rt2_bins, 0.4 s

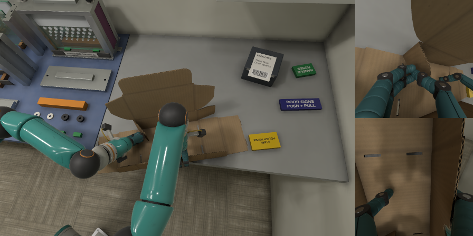R 681 -156 801, -5 -5 -100, -71 -70 7, 83, tips 0 -51 145, 12 49 147, -12 49 147. L 630 -17 821, 67 4 -74, 61 -60 52, 0, tips 0 3 145, 12 -4 146, -12 -4 146. Base. Camera 544 -319 1505, 29 32 -90, 60 -79 -8

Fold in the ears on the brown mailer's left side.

0 128 128 128 128 128 128 92 128 127 128 128 128 128 128 128 128 158 117 127 159 144 174 254 128 130 129 128 127 129 128 126 129 128 128 128
